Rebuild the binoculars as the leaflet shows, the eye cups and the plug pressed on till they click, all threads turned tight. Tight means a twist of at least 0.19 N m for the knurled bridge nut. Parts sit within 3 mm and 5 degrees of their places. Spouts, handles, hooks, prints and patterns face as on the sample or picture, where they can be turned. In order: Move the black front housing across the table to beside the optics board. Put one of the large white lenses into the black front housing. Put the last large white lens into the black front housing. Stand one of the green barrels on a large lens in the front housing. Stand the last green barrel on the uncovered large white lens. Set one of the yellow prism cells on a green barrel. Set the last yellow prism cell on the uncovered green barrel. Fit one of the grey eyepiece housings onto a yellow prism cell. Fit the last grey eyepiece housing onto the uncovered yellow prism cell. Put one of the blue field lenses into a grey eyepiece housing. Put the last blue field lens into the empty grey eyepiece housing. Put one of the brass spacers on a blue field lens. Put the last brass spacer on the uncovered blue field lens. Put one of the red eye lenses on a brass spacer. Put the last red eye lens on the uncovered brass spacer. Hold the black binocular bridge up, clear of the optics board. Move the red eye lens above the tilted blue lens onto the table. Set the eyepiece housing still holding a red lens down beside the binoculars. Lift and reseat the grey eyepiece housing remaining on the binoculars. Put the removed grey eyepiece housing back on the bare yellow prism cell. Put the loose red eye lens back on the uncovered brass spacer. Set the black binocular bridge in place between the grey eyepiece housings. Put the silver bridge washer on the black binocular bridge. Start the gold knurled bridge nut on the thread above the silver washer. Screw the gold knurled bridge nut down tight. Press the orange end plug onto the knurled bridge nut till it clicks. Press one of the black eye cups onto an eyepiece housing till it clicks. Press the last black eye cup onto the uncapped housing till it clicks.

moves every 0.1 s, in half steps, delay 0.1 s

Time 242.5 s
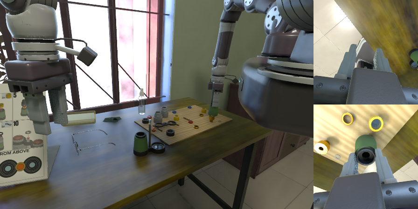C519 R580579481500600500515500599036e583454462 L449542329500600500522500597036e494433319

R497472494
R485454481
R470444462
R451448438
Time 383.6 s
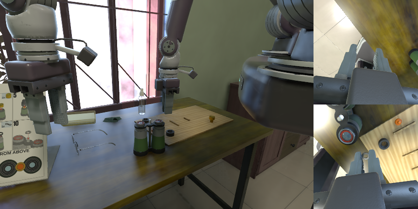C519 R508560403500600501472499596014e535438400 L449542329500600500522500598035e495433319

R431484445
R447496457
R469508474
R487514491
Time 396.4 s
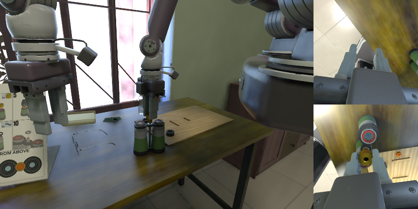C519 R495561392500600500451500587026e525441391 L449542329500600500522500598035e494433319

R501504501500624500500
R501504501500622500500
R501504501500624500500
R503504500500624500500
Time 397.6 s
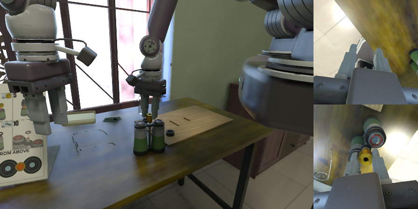C519 R495561392499600500586501448026e526441391 L449542329500600500522500598035e494433319

R504504501500602500500
R504504501500578500516
R504504501500544500500
hold
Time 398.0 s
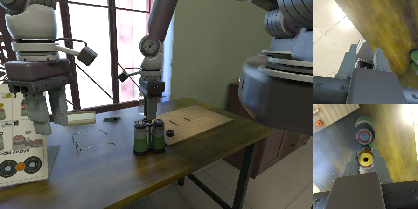C519 R495561392500600500530500405043e526441391 L449542329500600500522500598035e494433319

hold
hold
hold
R503492500500488500500
R503484500500474500500
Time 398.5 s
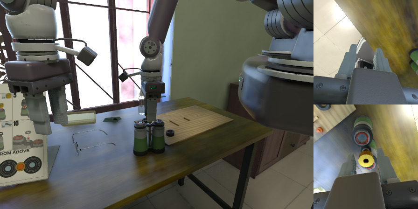C519 R495562392500600500523500403042e525441391 L449542329500600500522500598035e494432319

R503474500500456500500
R503468503500442500500
R506472505500436500500
R507482507499434499500
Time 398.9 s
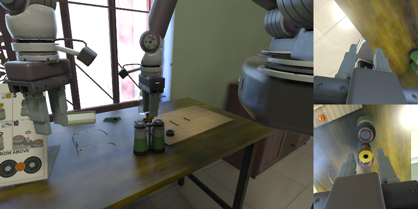C519 R495557392500600500550501414042e528438391 L449542329500600500522500598035e494432319

R510490509499420499500
R513492512500404500520
R516494512500392500500 L509500508500492500500
R516494515500388500500 L516500518500484500500
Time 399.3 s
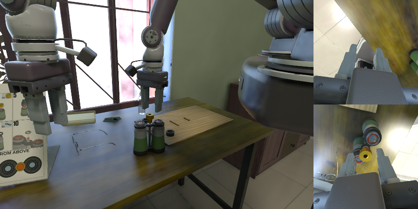C519 R497554394500600500589500455042e529435392 L449542329500600500522500598035e494432319

R518494516500388500500 L528502534500468500500
R518496516497388500500 L539504549500454500508
R518498513494396503500 L549506562500442500500
R515496511489410506500 L552506567500436500500
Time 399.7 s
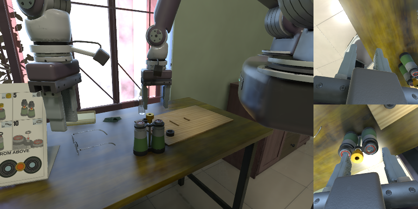C519 R500554397500600500594500534062e531434395 L454543336500600500500500600044e496432323

R514496505485424511500 L551506566500436500500
R514500502478434515500 L549506564500440500500
R513502501477440519500 L548506563500440500500
R511504500477442525500 L552506567500434500500
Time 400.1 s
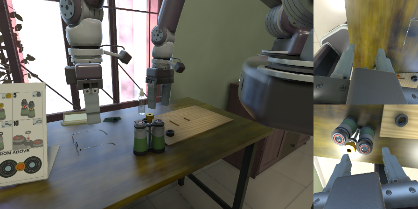C519 R503554398495599488561512578062e533433400 L464545349500600500457500590043e501431331

R510506498480446528500 L555508570500432500500
R508506500483450530500 L557508571501432499500
R508508500486452533500 L555508570501432499500
R508512500489452539500 L555508570500430500500
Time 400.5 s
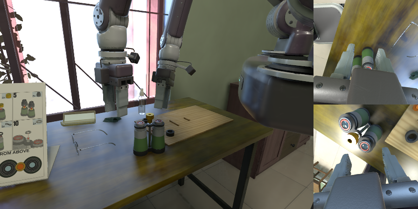C519 R505555399485594470523533592062e537436408 L474546364500600499420500561043e506432340

R507514501492454541500 L555508570500430500500
R509514502495456541500 L555508573501430501500
R508516500499458543500 L553508570503432500500
R508518500500460544500 L551508566501436499500
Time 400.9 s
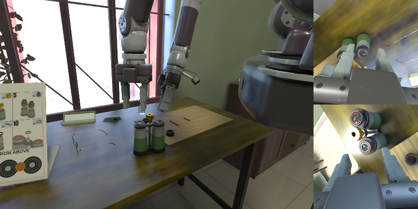C519 R506558399472586457482539590062e542443415 L485548379499600499401500515043e513434350

R507522501503460547500 L542508555501446499500
R509524502506462549500 L533514541500456500500
R507524501509466552500 L521518525501472501500
R506524503511470551500 L512518511
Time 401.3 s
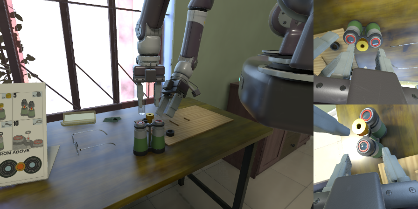C519 R507563400459575449446525580062e546453420 L494551391500600499403500475043e517437357

R504518501510476539500 L504512501501498499500
R506514500508484527500e521536503 L501506499e494506503
R504506498505492515500e518520495 Le494502503
hold
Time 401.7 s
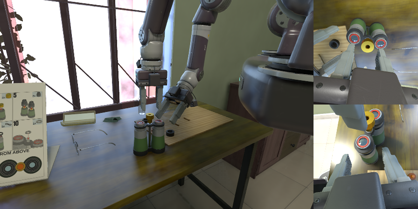C519 R508567400448565445429502570062e551462423 L495554393500600500405500470043e517440359

hold
hold
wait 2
R500498497 L500498497
R498498496 L500498494
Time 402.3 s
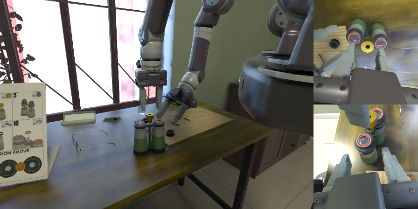C519 R509568400447564445428500569062e552463423 L495554393500600500405500470043e517440359

hold
R500500497
hold
hold
R497504494 L499506499
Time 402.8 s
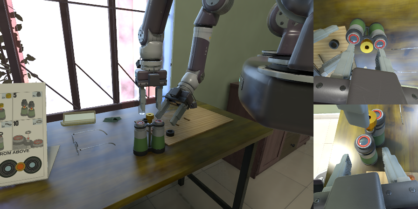C519 R508568400447564445428500569062e552464423 L495554392500600500405500470043e517439359

R492512488 L497512497500498500500
R487522482e492524485 L497518497e493508505
R482524481 L497518497501498501500
R482524478e498530476 L500520497e495508506
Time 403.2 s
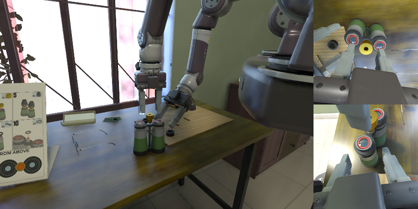C519 R506570398447564445428500569062e551466421 L495556392500600500405500469043e516441360

R484522479 L500518497
R487516482 L501516499
R492510488500500500460 L500510500500500500460
R495504493500500500460 L501506499500500500460
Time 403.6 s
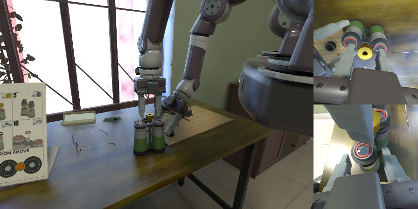C519 R503575394447564444428500569062e549472417 L494560392500600500405500469043e515444361

R500500497501500501460 L503502497500500500460
R500500497500500500490 L501500499500500500490
R500500497500500500490 L501500499500504500490
R501500499500500500490 L501500499500526500490
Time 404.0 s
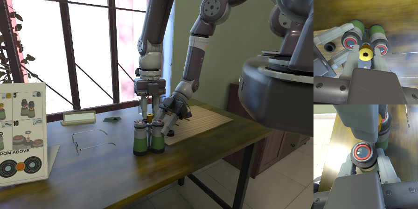C519 R502576394447564445428500569043e549472417 L494561392500600500405500469026e515445362

L501500499500556500500
L501500499500588500500
L500500497501608499500
L500500497501620499500
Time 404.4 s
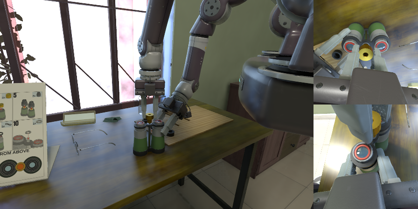C519 R502576394447564444428500569043e549472417 L495561392500600500400500504026e515445362

Re505502494 L500500497501624499500e497502500
L500500497500624500500
L500500497500622500500
L500500497501622499500
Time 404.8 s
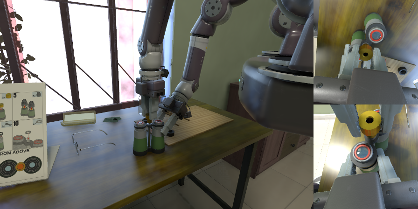C519 R502576394447564444428500569043e550473416 L495561392500600500439500579026e515445362

L500500497501622499500
L500500500501624501500
L500500500501622501500
L500500500501624499500
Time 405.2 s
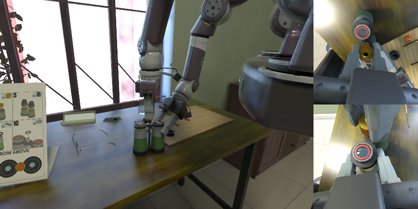C519 R502576394447564444428500569043e550473416 L495561392500600500522500598026e515445362

L500500500501624499500
L500500500501622499500
L500500500503620500500
L500500500501622499500
